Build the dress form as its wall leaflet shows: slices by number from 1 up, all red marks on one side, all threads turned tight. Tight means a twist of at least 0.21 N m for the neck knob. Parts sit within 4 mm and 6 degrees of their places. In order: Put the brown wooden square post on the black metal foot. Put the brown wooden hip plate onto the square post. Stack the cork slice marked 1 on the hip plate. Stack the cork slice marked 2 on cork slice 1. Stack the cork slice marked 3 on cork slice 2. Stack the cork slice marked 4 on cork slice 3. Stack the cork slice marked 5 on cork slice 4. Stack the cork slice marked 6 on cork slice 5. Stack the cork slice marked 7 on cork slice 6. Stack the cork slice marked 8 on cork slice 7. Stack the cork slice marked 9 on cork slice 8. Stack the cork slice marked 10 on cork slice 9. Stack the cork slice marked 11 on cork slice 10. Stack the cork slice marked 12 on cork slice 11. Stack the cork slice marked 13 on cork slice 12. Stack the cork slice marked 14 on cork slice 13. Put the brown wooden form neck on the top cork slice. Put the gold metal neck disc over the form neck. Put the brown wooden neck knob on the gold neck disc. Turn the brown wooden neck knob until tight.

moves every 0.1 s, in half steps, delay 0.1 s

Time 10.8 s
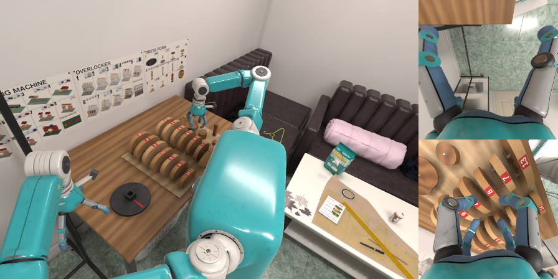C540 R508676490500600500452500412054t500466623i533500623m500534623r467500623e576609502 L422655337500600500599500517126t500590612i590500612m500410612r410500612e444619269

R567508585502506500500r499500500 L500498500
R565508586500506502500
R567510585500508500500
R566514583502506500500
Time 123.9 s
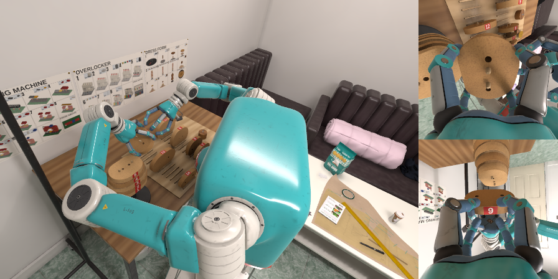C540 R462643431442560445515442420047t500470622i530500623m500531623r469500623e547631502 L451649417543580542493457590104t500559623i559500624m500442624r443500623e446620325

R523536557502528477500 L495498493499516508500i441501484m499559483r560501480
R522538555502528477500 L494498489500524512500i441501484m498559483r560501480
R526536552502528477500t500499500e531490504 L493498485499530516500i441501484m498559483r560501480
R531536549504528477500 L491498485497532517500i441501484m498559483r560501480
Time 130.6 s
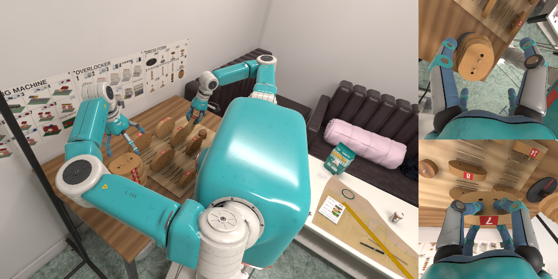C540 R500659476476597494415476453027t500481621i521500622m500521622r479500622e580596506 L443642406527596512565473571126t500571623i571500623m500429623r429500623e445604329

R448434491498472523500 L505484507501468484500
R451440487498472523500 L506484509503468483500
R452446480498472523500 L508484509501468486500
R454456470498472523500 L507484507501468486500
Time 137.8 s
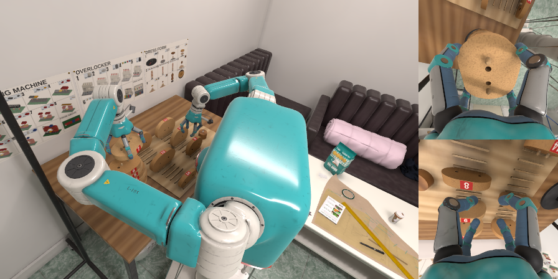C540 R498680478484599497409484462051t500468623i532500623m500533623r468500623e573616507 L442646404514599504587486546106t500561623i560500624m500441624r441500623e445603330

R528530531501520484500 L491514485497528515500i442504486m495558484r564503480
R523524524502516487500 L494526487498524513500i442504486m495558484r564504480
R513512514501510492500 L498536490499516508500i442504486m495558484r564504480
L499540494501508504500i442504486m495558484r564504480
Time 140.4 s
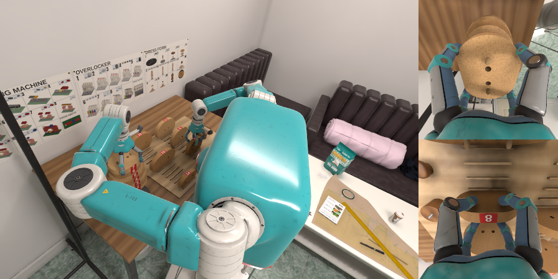C540 R506703487499600501402499481051t500468623i532500623m500532623r468500623e573627504 L439662400499600501598501519106t500561623i560500624m500441624r441500623e445610327

Rt500506500r505500500 Lt500501500i501500500m500499500r499500500
Rt500505500i496500501m500495500r505500500 L502496500t500502500i502500500m500498500r498500500
Rt500505500i496500501m500495500r505500500 L502492500t500503500i502500500m500498500r497500500
Rt500506500i496500500m500495500r505500500 Lt500503500i503500501m500497501r497500501
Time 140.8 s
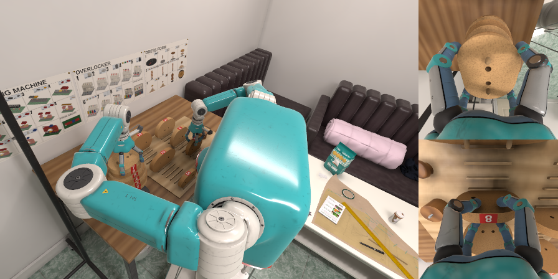C540 R506703487499600501402499481040t500474623i528500623m500528623r473500623e573627504 L439662400499600501598501519111t500563623i563500623m500439623r439500623e445609327

Rt500505500i494500500m500495500r505500500 L500492500t500508500i509500500m500491500r491500500
Rt500500499i494500500m500495500r499500500 Lt500506500i506500500m500494500r494500500
Ri495500500m500501500r499500500 Lt500503500i502500499
Rt500509497i491500496m500490496r511500496 Lt500499500i499500500
Rt500523489i472500484m500471484r531500483
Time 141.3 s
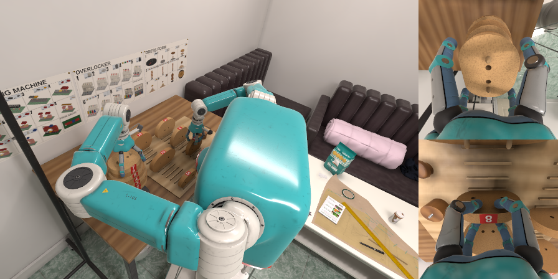C540 R506703487499600501402499481033t500477623i523500624m500524624r475500624e573627504 L439661400499600501598501519126t500571623i570500623m500431624r430500623e444609327

R500494500t500533479i460500467m500458467r543500467 L502494500t500503499i504500499m500496499r496500499
R500476500t500534475i458500462m500456461r544500461 L502476500t500505498i506500498m500494498r495500498
R500452500 L502452500t500504499
R500426500 L502428500500496500500i503500499r497500499
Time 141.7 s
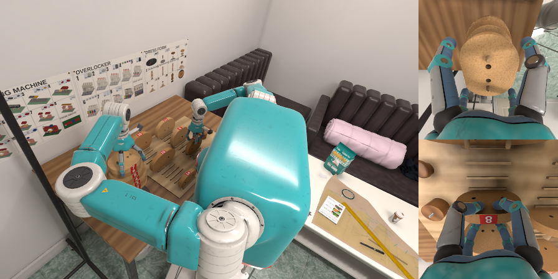C540 R506701487499600501402499481027t500481623i520500622m500521623r478500623e574625504 L439659400499600501598501519126t500573622i572500623m500428623r428500623e444608327

R497408496500496502500 L502416502501492496500
R490402488499490508500 L505430505500482490500
R482404477499482514500 L506456509501472486500
R476408472498476521500 L506474511501468484500
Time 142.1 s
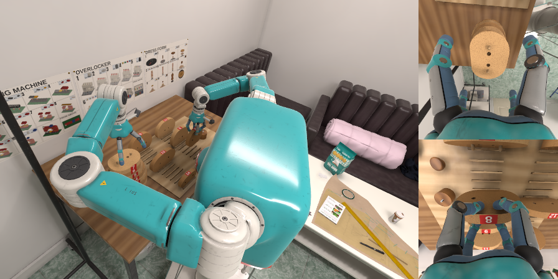C540 R505683485496600501403496478027t500481622i520500622m500521623r478500623e574613507 L440644401502600502596497526126t500575622i575500622m500425622r425500622e444600328

R474410470496472523500 L506480509501468484500
R476414468496470523500 L508482509501468484500
R474414468498472523500e509448496 L508484509501468484500
R472414471498472525500e509450492 L506484509501466486500
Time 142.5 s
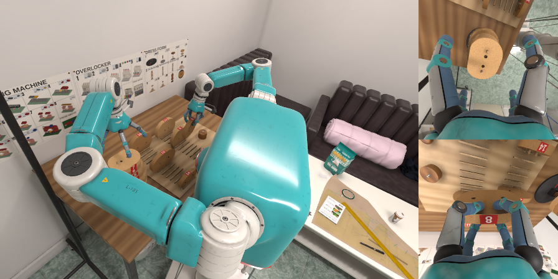C540 R499663479480598496411481459027t500481622i520500622m500521623r478500623e576599507 L441639403514599505586485549126t500575622i575500622m500425622r425500622e445599330

R474416470498472525500e511460492 L506484509501468486500
R473420466498472523500e508478497 L508484509503468483500
R471428465496472523500e500498500 L508486509503468483500
R466436461496470525500e492500501 L505486507501468484500
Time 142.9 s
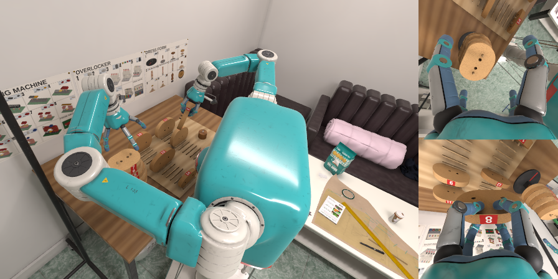C540 R493645471465593489427466441027t500481622i520500622m500521623r478500623e578591506 L443636406525596511569475568126t500575622i575500622m500425622r425500622e445600330

R463446456498470525500e480498504 L505486507501468484500
R462458450498472523500e469516510 L506484509501468484500
R462470446496472523500e457544512 L508484509501468484500
R459484443496470523500e445562512 L508484509501468484500
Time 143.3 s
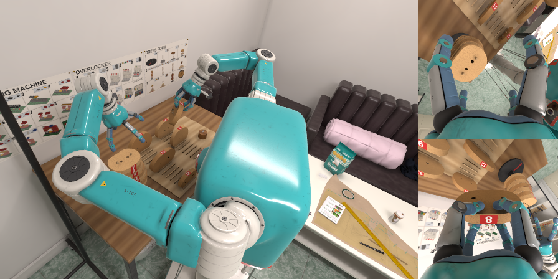C540 R484634461453585478449453428027t500481622i520500622m500521623r478500622e574592507 L444633408533592519546467582126t500575622i575500622m500425622r425500622e445601329

R456494439498472523500 L507484507503468483500
R454498435498472525500 L505484507503468485500
R455502435498470525500 L507484507501468486500
R458504437498472523500 L508484509501470484500e499518492
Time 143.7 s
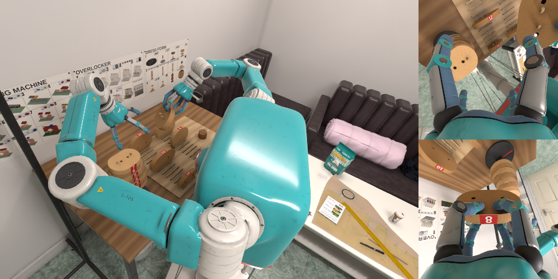C540 R475632450446577467472446421026t500481622i520500622m500521623r478500622e560606509 L445631410538588528523462590126t500575622i575500622m500425622r425500622e444603326

R456504437496472523500 L508486509501472486500e498518490
R456502437496472525500 L507488507502478487500
R459502441498474523500t500532476m499457460 L505488505501482492500
R464502448499478518500 L505492503501490496500
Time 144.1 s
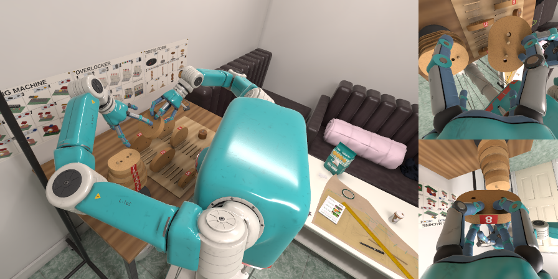C540 R464633433442565451504442419026t500481622i520500622m500521623r478500622e546619506 L447628412541583539496459591126t500575622i575500622m500425622r425500622e443605324

R472502456499482516500
R485500474498490511500i458501462m499457460
R497496492i458501462m499457460
R502496500500500500500i458501462m499457460r543501461
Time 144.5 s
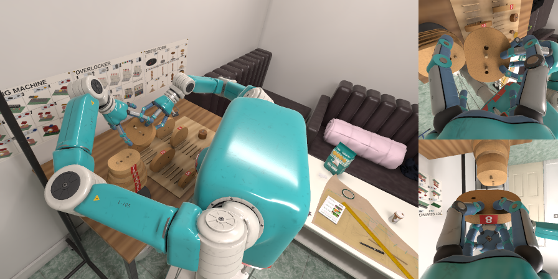C540 R457634424442558443521442421027t500481622i520500622m500521623r478500622e537626502 L447627413541582541491459591126t500575622i575500622m500425622r425500622e443606323

Ri458501462m499457461r543501461
Rt500532477i458501462m499457461r543501461 L502500500
Ri458501462m499457460r544501461 L509514504
Ri458501462m499457460r544501461 L516528511
